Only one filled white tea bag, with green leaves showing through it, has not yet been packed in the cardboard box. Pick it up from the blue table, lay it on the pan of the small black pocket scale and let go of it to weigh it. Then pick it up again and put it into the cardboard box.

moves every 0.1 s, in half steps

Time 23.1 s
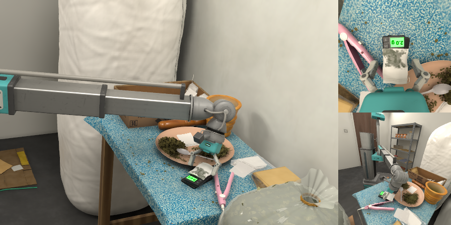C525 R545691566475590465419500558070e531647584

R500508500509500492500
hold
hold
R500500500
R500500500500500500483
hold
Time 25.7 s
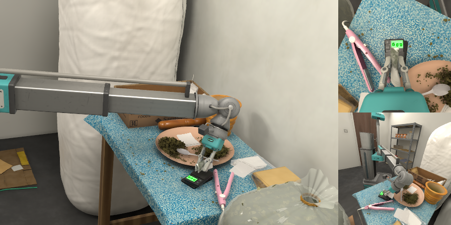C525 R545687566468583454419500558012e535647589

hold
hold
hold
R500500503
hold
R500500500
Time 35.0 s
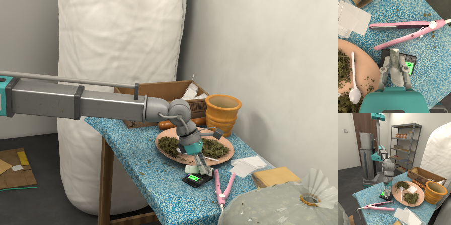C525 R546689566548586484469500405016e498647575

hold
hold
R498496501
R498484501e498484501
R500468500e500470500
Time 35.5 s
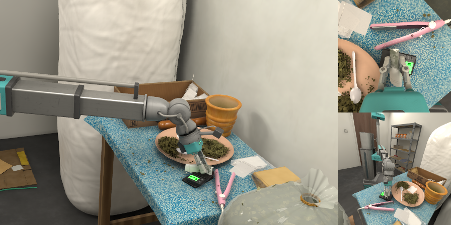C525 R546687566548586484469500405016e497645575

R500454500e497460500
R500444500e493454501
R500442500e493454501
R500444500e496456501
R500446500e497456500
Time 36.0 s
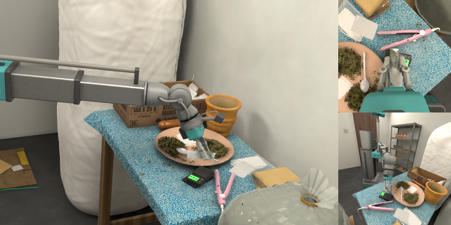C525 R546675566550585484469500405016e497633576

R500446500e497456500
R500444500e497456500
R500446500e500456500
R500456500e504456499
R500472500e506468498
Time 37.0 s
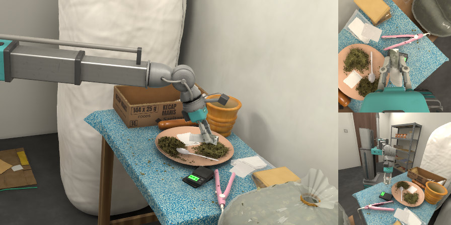C525 R546661566548586484469500405016e497619575

R493500521
R486500540500494500500
R480500558501492502500
R473502575501490502500
R469502589501486502500
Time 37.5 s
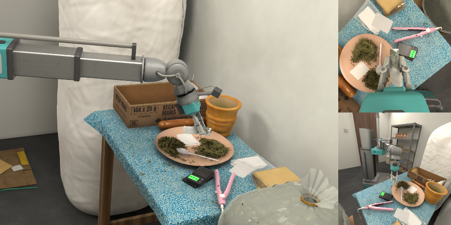C525 R542662579548587487474500403016e493619585

R466502594500486503500
R465502597500486503500
R467502596501486504500
R466502594503486503500
R466502594501486502500
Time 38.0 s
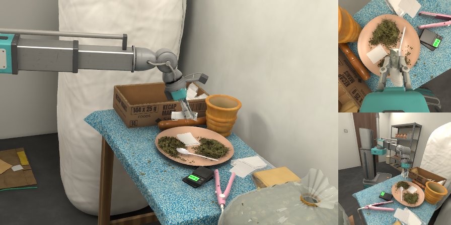C525 R532662607547588495488500401016e485619604

R467504596500486503500
R467504596500486503500
R466502594501486504500
R466502594503486503500
R467502596501486502500
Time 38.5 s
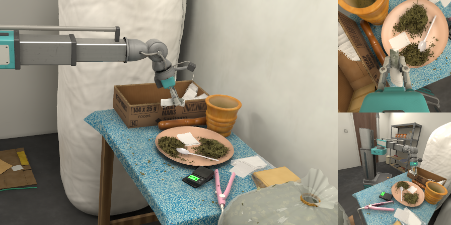C525 R523663633545589501501500400016e478619624

R467502596500486503500
R464502596500486503500
R466502594500486503500
R466502594500486503500
R467502596501486504500
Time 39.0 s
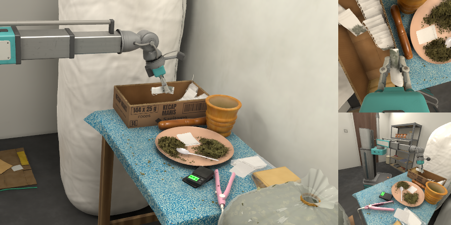C525 R515663657543590505513499401016e471619645

R467502593501486504500
R471502579501488502500
R477500564501490502500
R484500544501492502500
R490500529
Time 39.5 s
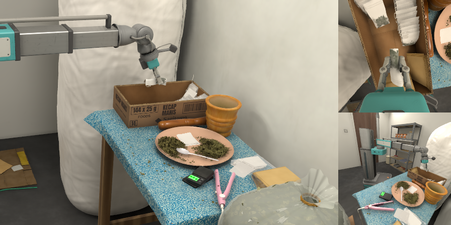C525 R508664677540591510523500403016e466619660

R494500512500498500500
hold
R500500500
hold
hold
R500508500e500508500
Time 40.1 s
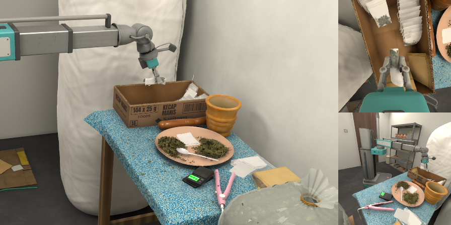C525 R508664678540591510524500403016e466619662

R500522500e500522500
R500536500e500536500
R500548500e504542502
R502558499e507544502
R502558499e507544502
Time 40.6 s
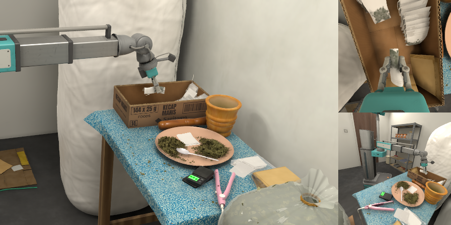C525 R508675678539592510524500403016e466629662

R500556500e503544500
R499554498e500544500
R500556500e501544502
R500554500e501544502
R500554500e501544502
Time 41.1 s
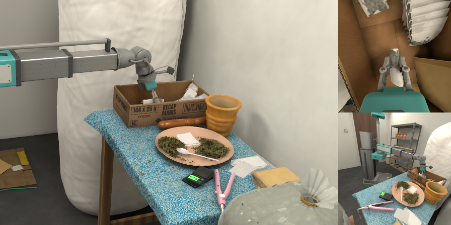C525 R508687678539592510524500403016e466641662

R500548500e497544500
R500534500e496538498
R500516500
hold
hold
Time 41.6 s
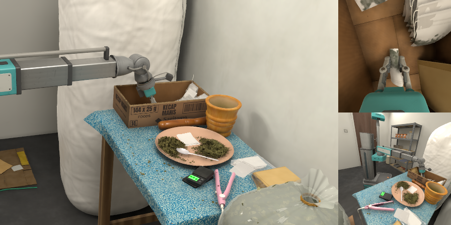C525 R508693678540591510524500403016e466648661

hold
hold
R500502500500500500540
R500502500500500500540
R500500500500500500540
R500498500500500500540
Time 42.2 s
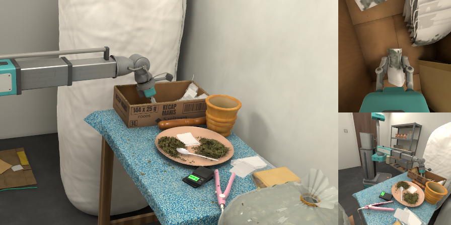C525 R508693678540591510524500403033e466649661

R500498500500500500538
hold
hold
hold
hold
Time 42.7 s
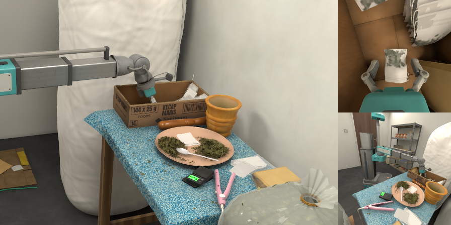C525 R508693678540591510524500403067e466648661

hold
hold
hold
R500496500
R500486500e500486500
R500472500e500472500
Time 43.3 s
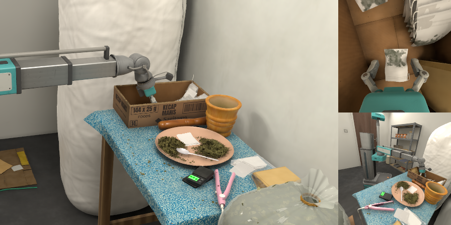C525 R508692678540591510524500403067e466647661

R500458500e497462500
R500446500e496456498
R499442498e494454499
R499444498e496456498
R500446500e500456500
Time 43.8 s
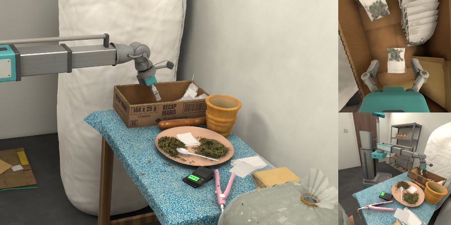C525 R508681678541590510524500403067e465635661

R501446502e501456502
R500444500e500456500
R500446500e500456500
R500446500e500456500
R500454500e504456502
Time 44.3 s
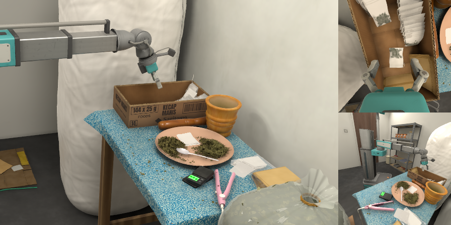C525 R508667678541590510524500403067e465623661

R500466500e504464502
hold
hold
hold
hold
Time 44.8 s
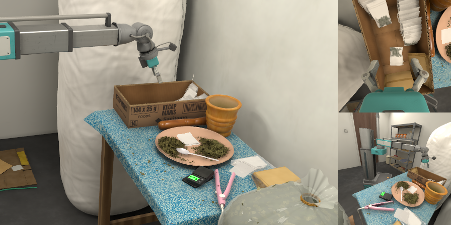C525 R508663678540591510524500403067e466618661

hold
hold
hold
hold
hold
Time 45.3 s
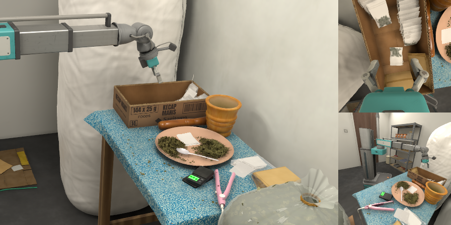C525 R508663678540591510524500403067e466618661

hold
hold
hold
hold
hold
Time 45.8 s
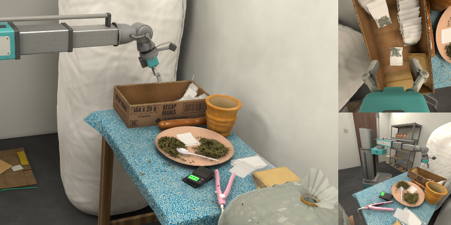C525 R508663678540591510524500403067e466618661

done
